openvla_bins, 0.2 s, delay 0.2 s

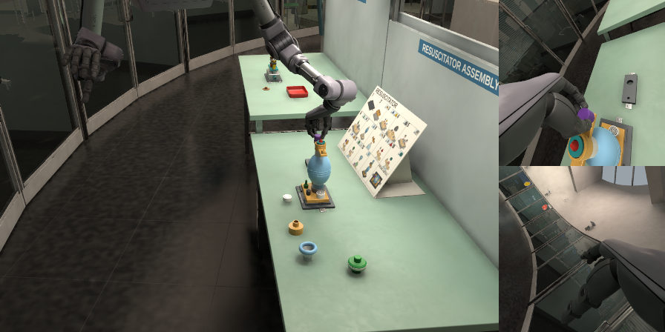R -390 -190 1069, 1 93 -38, 38 -35 -85, 96, tips 15 -12 123, 26 105 124, 5 106 125, -16 106 122, -40 102 103. L 262 -120 1700, 2 90 44, 73 29 -62, 20, tips 15 -28 124, 22 -62 125, 5 -63 125, -12 -42 56, -28 -40 51. Base. Camera 916, -2 -89 -45

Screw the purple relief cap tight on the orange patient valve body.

128 128 128 128 128 128 255 128 128 128 128 128 128 128 128 128 128 128 128 128 128 128 128 128 128 128 128 128 14 126 138 131 129 123 130 128 124 130 128 127 128 128 128 128 128 128 128
